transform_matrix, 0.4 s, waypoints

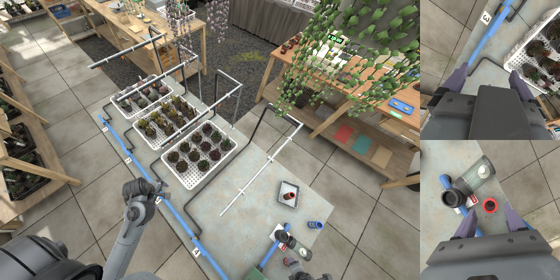R 211 -405 115, 21 -20 -96, -68 -73 0, 60. L 234 289 250, 9 -8 -99, 99 5 9, 94. Base. Camera 220 26 1002, 45 19 -87, 40 -92 0
right matrix: 0.703 -0.678 0.213 0.211 -0.648 -0.735 -0.200 -0.405 0.292 0.003 -0.956 0.115; gripper: 0.060
left matrix: -0.044 0.995 0.090 0.234 0.995 0.052 -0.083 0.289 -0.087 0.086 -0.993 0.250; gripper: 0.094
base: 0.000 0.000 0.000

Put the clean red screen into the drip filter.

right matrix: 0.704 -0.678 0.213 0.224 -0.648 -0.735 -0.200 -0.418 0.292 0.003 -0.956 0.055
